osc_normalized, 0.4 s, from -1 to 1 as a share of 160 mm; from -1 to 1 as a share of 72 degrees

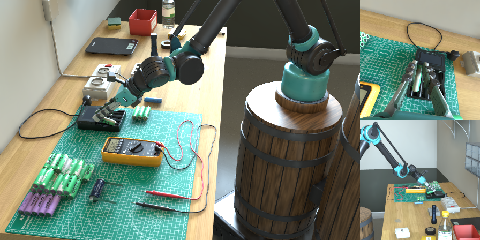R 478 685 61, 53 52 -67, 71 -71 0, 17. Camera -574 1185 813, 65 -52 -56, -62 -79 1

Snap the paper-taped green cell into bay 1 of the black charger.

[-0.020, -0.020, -0.058, -0.084, 0.079, 0.001, 1.00]
